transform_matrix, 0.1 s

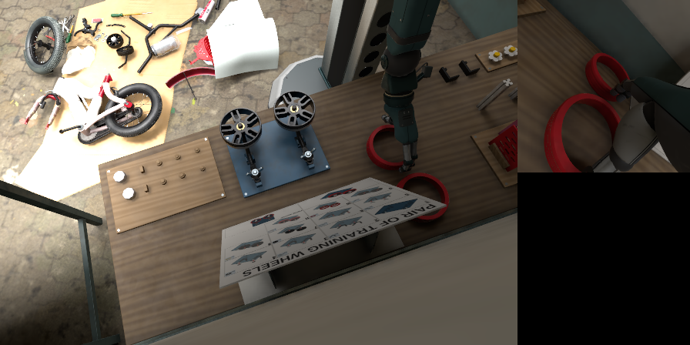R 117 570 40, 1 0 -100, 11 99 0, 96, tips 15 -30 112, 21 123 113, 4 123 115. Base. Camera 523 808 825, -5 -35 -94, -94 33 -7
matrix: -0.994 0.112 0.010 0.117 0.112 0.994 -0.002 0.570 -0.010 -0.001 -1.000 0.040; gripper: 0.096; thumb: 0.015 -0.030 0.112; index: 0.021 0.123 0.113; middle: 0.004 0.123 0.115
base: 0.000 0.000 0.000

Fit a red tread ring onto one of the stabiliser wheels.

matrix: -0.994 0.107 0.013 0.117 0.107 0.994 -0.001 0.570 -0.013 0.000 -1.000 0.022
